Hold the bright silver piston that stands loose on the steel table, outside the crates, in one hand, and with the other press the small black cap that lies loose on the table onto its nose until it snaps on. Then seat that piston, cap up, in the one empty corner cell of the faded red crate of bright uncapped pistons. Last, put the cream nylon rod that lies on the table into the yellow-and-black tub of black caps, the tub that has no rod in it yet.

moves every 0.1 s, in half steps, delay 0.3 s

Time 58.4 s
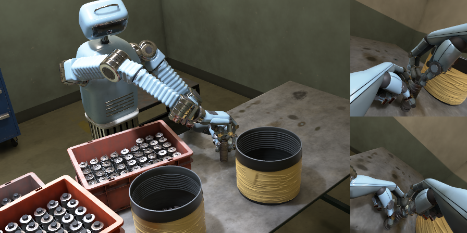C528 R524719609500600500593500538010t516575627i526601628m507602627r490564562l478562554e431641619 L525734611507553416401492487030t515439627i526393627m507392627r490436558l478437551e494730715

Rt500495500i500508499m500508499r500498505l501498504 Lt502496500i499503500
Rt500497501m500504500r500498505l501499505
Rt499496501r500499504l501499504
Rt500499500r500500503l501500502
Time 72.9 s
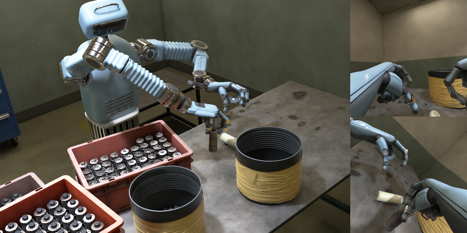C528 R516716618500600500599500511025t516565627i526605627m507608628r490565557l478563551e419626615 L540709651505568427418545536065t516452628i525370627m507371627r491437572l479439562e508691773

hold
L497498501
L497496501
hold
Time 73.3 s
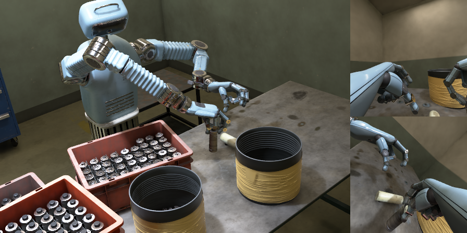C528 R516716618500600500599500511025t516565627i526605627m507608628r490565557l478563551e419626615 L540709651505568427418545536065t516452628i525370627m507371627r491437572l479439562e508691773

hold
hold
R499492502 L497496501e495508502
R499484502 L497490501e486520504
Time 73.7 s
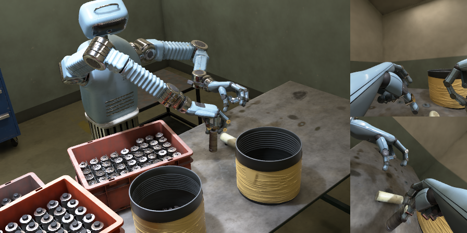C528 R516716618500600500599500511025t516565627i526605627m507608628r490565557l478563551e419626615 L539709651505568427418545536065t516452628i525370627m507371627r491437572l479439562e508691773

R497476501e497480505 L497480501e480524503
R497468501e496474507 L499472502498500499500e478516502
R497460501e498464512 L499466502e479506500
R499454502e500456516 L499458502e480498498
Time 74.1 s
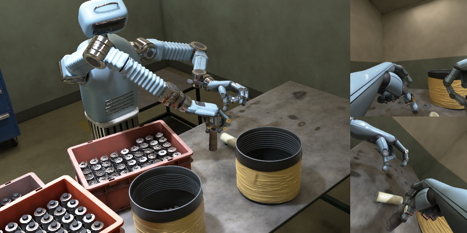C528 R516714618500600500599500511025t516565627i526605627m507608628r490565557l478563551e419625616 L539707651505568427418545536065t516452628i525370627m507371627r491437572l479439562e507693773

R499448502e499452518 L496452503e481492496
R497442501499502497500e500446521 L497444501e486486497
R497450501e499452518 L497452501e487482495
R499452502500500500500e501456514 L499456502e487480495
